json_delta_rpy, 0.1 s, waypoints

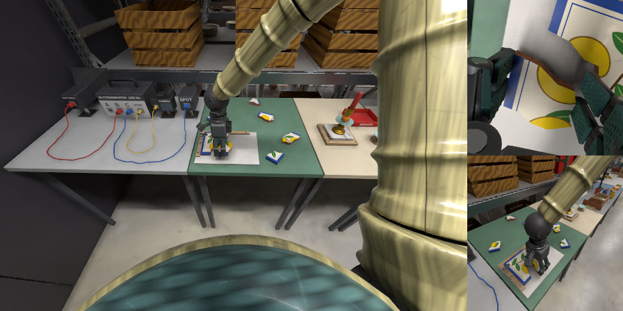R 654 -29 55, 0 0 -100, 99 -16 0, 71. Camera 129 -12 576, 66 -9 -74, -14 -99 0

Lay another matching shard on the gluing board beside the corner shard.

{"arm": {"position": {"x": 0.3, "y": 1.9, "z": -22.0}, "grip": 0.50}}
